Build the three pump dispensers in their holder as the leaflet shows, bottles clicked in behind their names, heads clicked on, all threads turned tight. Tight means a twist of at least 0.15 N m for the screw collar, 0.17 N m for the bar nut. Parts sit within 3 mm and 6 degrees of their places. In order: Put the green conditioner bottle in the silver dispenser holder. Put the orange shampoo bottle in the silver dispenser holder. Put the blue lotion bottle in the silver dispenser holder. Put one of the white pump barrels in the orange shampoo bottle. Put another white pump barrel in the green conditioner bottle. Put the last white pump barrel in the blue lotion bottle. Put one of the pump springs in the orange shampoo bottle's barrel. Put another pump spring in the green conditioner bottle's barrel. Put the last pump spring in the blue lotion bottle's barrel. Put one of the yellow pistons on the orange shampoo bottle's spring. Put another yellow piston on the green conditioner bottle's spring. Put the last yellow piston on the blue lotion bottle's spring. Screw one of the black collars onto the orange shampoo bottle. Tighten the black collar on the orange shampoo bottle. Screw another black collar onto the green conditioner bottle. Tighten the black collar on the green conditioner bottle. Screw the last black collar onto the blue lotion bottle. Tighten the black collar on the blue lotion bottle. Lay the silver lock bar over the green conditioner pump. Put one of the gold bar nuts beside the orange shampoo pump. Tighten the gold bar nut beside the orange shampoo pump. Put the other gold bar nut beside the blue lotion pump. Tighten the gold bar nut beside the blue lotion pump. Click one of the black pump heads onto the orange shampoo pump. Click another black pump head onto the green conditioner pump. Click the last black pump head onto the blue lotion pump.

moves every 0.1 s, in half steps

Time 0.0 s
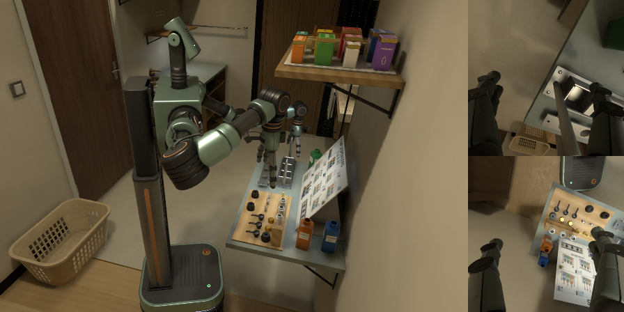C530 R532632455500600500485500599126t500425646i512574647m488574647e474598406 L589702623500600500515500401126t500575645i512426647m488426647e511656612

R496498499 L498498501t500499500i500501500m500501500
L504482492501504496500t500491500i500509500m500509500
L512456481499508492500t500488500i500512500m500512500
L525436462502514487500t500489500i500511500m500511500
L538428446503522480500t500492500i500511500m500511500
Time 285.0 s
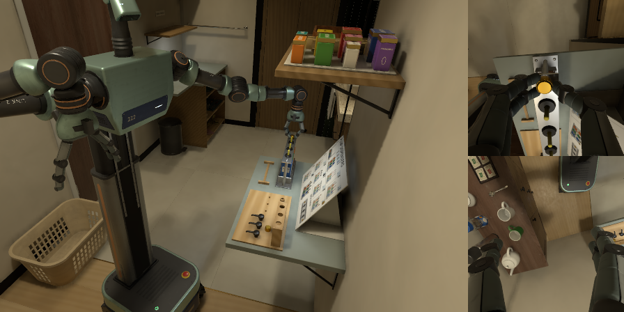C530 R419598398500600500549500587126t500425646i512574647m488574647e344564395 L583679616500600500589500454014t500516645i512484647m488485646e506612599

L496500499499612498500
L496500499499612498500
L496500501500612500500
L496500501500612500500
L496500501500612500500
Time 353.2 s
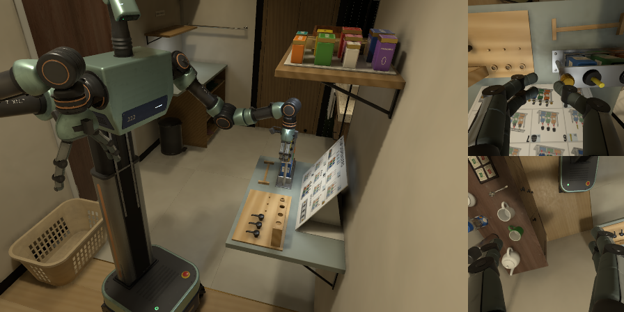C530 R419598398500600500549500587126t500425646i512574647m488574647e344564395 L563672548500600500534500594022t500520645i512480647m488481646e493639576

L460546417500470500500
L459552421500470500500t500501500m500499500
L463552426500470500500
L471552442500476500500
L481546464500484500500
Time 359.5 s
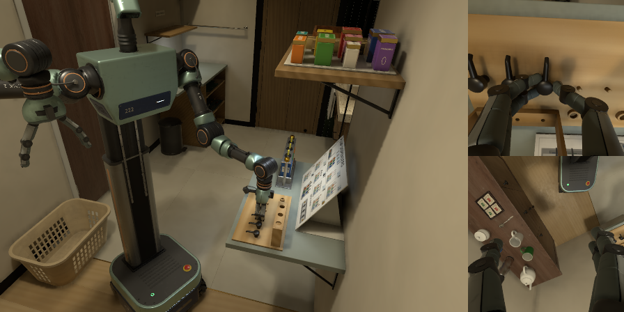C530 R391598418500600500567500575126t500425646i512574647m488574647e316564431 L535712492500600500526500597015t500517644i512486646m488484646e477647547

L501492504i500520492m500520492
L500464506
L503432514
L503414533i500519491
L505410551t500474486i500522489m500523490
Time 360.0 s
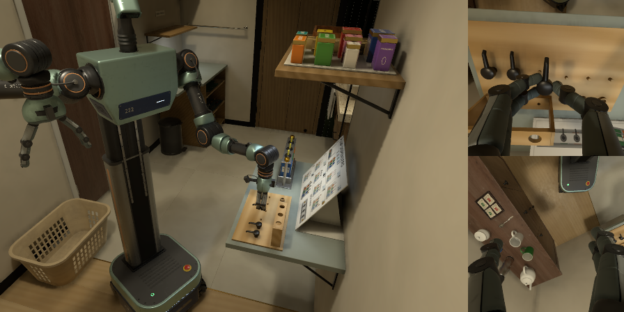C530 R391598418500600500567500575126t500425646i512574647m488574647e316564431 L536699497500600500526500597014t500516644i512486646m488484646e477648550

L505418568t500471484i500525488m500525489
L508428582498500501500t500468481i500527486m500528486
L513442591497500499500
L521448596497500497500
L526456599496500495500
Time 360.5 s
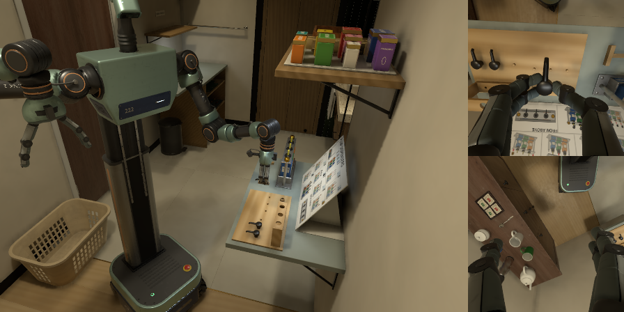C530 R391598418500600500567500575126t500425646i512574647m488574647e316564431 L539682519502600497526502597014t500516644i512487646m488484646e482651568

L530462598496500495500
L537466599500500500500t500473486i500523489m500524489
L541470598502500506500t500478489i500519491m500520491
L545474597503500508500
L545476597503500508500
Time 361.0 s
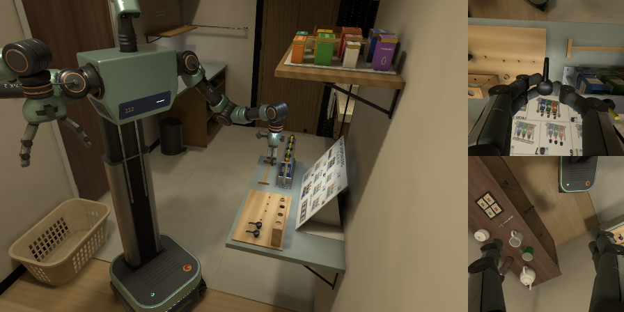C530 R391598418500600500567500575126t500425646i512574647m488574647e316564431 L548675542501600498526502597014t500516644i512487646m488484646e495642597

L544476595
L545478597
L546480596498500501500
L549480597
L548480595
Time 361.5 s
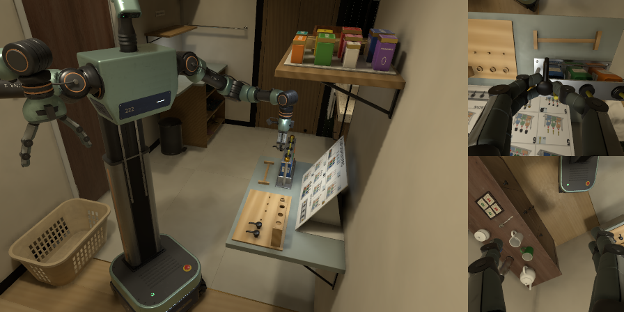C530 R391598418500600500567500575126t500425646i512574647m488574647e316564431 L562669569499600497526503597014t500516644i512487646m488484646e502621621

L546480594
L546480594
L548480595498498501500
L548482595
L545488590499500498500
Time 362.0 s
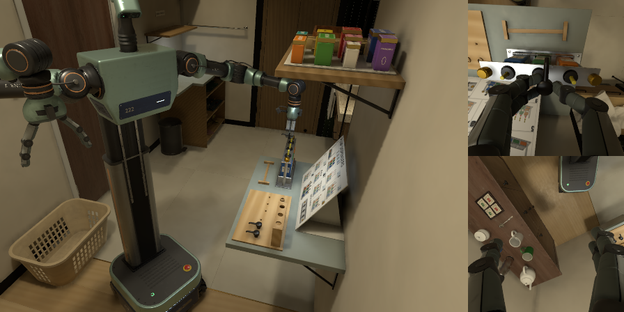C530 R391598418500600500567500574126t500425646i512574647m488574647e316564431 L575664593498600496525504597014t500516644i512487646m488484646e505602631

L532502567
L520514546
L507512521500500500500t500476488i500520490m500522490
Lt500477489i500519491m500520491
hold
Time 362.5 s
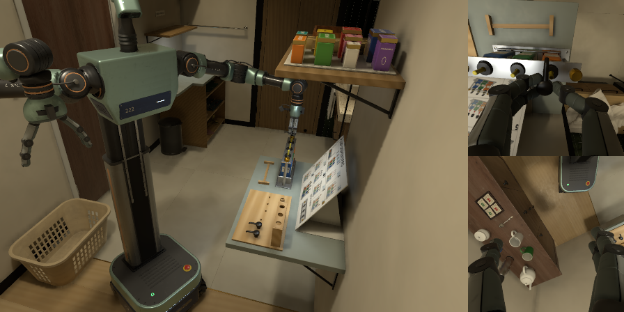C530 R391598418500600500567500574126t500425646i512574647m488574647e316564431 L579667602499600496525504597014t500516644i512487646m488484646e505601631

hold
hold
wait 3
L496498499
hold
hold
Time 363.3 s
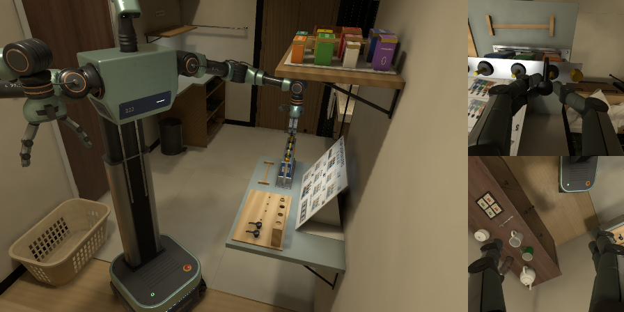C530 R391598418500600500567500575126t500425646i512574647m488574647e316564431 L579667601499600496525504597014t500516644i512487646m488484646e505601631

hold
L500504513504498499500
L501510521508496497500
L499512515
L496508508
L497504503
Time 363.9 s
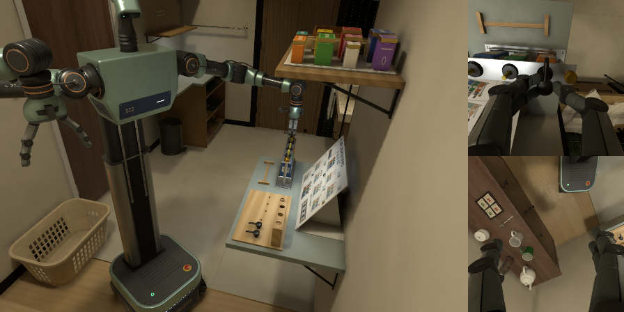C530 R391598418500600500567500575126t500425646i512574647m488574647e316564431 L579669604500600500524500597014t500516644i512487646m488484646e504602632

L496504501
L498510501
L498518501
L498524501
L498530501t500474487i500521490m500523490
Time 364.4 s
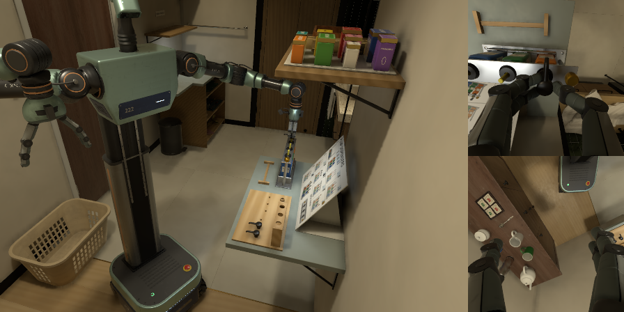C530 R391598418500600500567500575126t500425646i512574647m488574647e316564431 L579671604500600500524500597014t500516644i512487646m488484646e504605630

L498538501501500502500t500471484i500524488m500525488
L498542501t500468482i500526487m500528487
L499538503i500526487m500527488
L499534503t500468482
L499518503
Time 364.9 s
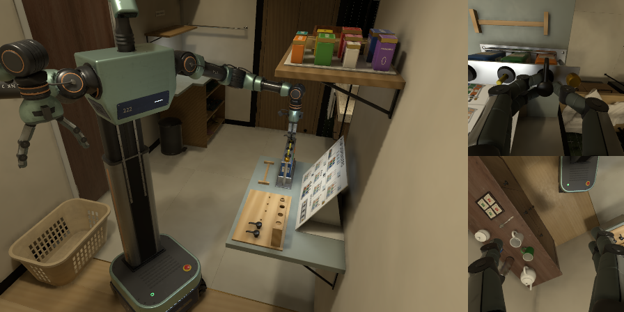C530 R389598417500600500567499575126t500425646i512574647m488574647e316564431 L579673604501600500524499597013t500516644i512488645m488485645e504608628

L499504503
L499500503
hold
hold
hold
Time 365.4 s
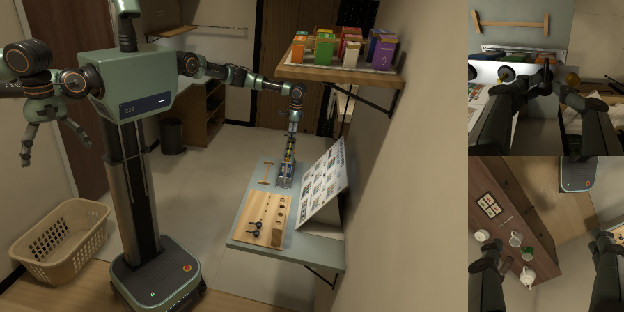C530 R391598418500600500567500574126t500425646i512574647m488574647e316564431 L579673604500600500524500597013t500516644i512487646m488484646e504606630

hold
Lt500473485i500523489m500524489
Lt500488495i500510496m500510496
Lt500501500i500499500m500499500
Lt500502500i500498500m500498500
Lt500502500i500497500m500497500
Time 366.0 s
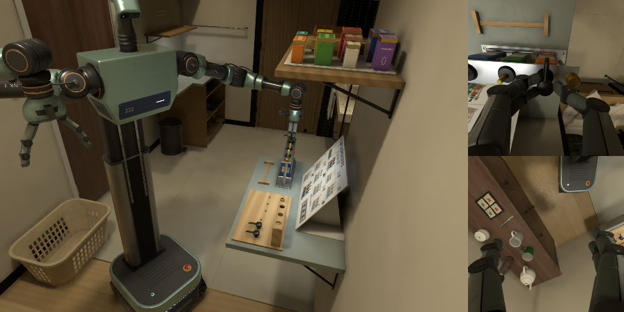C530 R391598418500600500567500574126t500425646i512574647m488574647e316564431 L579673604500600500524500597018t500518644i512485646m488483646e504606630

Lt500503500i500497500m500496500
Lt500503500i500497500
hold
L498496501i500495500m500498500
L495474498t500501501i500495500
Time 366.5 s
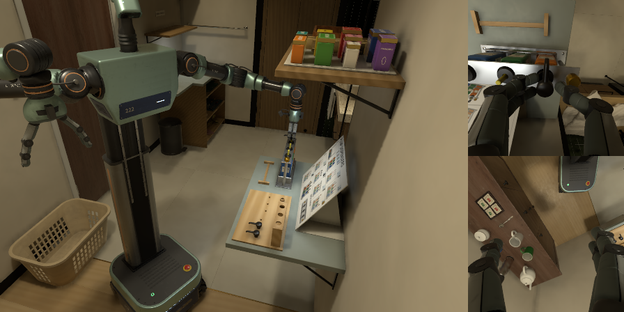C530 R391598418500600500567500575126t500425646i512574647m488574647e316564431 L579673604499600500524500597025t500522644i512482646m488479646e504606629

L493446492t500502501
L487436475
L479446452
L468470428
L462490411
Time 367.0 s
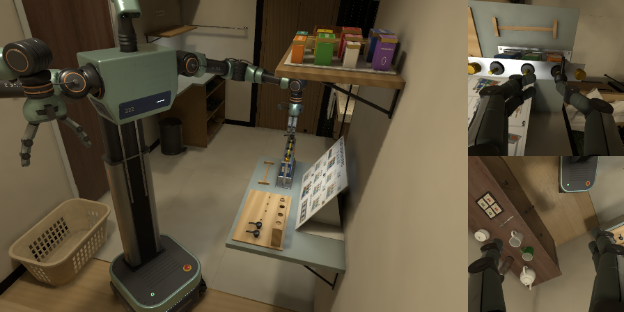C530 R391598418500600500567500575126t500425646i512574647m488574647e316564431 L575661595500600500524500597029t500524645i512477646m488478646e505600632

L462506403
L461514401
L461518401
L459520402
L459522402
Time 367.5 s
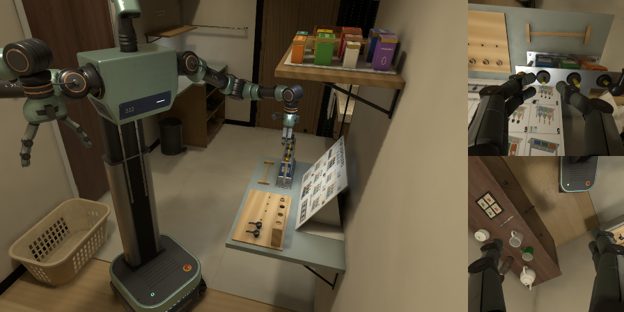C530 R391598418500600500567500574126t500425646i512574647m488574647e316564431 L566665568500600500524500597029t500524645i512477646m488478646e505621617

L459524402
L461526401
L462530403
L462532403499500496500
L461534408498500494500
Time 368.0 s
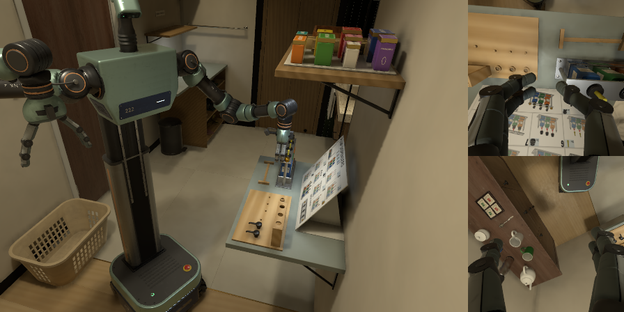C530 R391598418500600500567500575126t500425646i512574647m488574647e316564431 L556673543500600500524500597029t500524645i512477646m488478646e499639593

L460536406
L464540409501502502500
L464542411501502504500
L464544409
L464546411
